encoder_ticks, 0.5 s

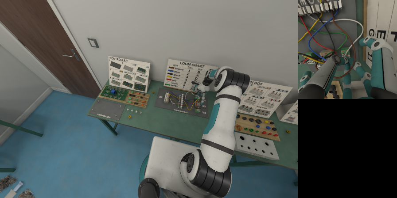R joints 9 63 68 0 49 53, 719 -104 930, 0 0 -100, 47 -88 0, 3, tips 0 -4 145, 59 -19 147, 7 9 148, -8 11 148, -110 -35 131. Torso joints 827. Base. Camera 12 204 1760, 53 14 -83, 25 -97 0
2151,2767,2820,2050,2601,2647,3,0,-4,145,59,-19,147,7,9,148,-8,11,148,-110,-35,131,827,0,0,2048

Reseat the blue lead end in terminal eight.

2151,2767,2820,2050,2601,2648,0,0,5,139,58,-19,147,0,3,143,-1,3,143,-111,-36,129,827,0,0,2048
